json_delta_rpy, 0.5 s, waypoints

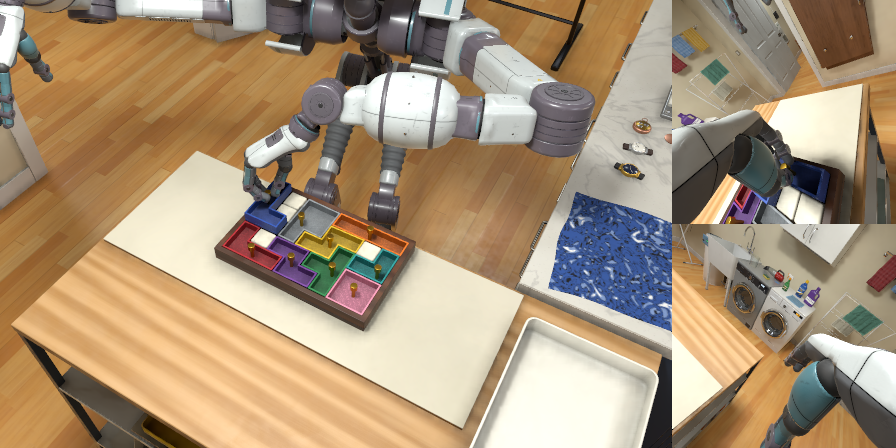R 714 -530 316, 0 0 -100, 100 0 0, 119, tips 21 -14 152, 30 130 154, 6 130 155. L 620 -79 93, 11 1 -99, -52 85 -4, 3, tips 22 -47 153, 34 -72 154, 9 -69 154. Base. Camera 1501 301 1092, -63 -16 -76, -27 96 2

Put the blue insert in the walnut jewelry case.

{"right": {"position": {"x": -0.1, "y": 1.0, "z": 0.5}, "thumb": {"thumb_x": -0.1, "thumb_y": 0.1, "thumb_z": 0.0}, "index": {"index_x": 0.0, "index_y": -0.1, "index_z": 0.0}}, "left": {"position": {"x": 0.0, "y": 0.0, "z": -12.0}, "rotation": {"roll": 1.0, "pitch": -0.6, "yaw": 0.2}, "grip": 0.00, "thumb": {"thumb_x": 0.1, "thumb_y": -5.1, "thumb_z": -1.4}, "index": {"index_x": -1.2, "index_y": 4.7, "index_z": -1.6}, "middle": {"middle_x": 0.1, "middle_y": 1.3, "middle_z": -0.5}}, "base": {"forward": 0.7, "left": 0.5, "turn_left": 0.0}}
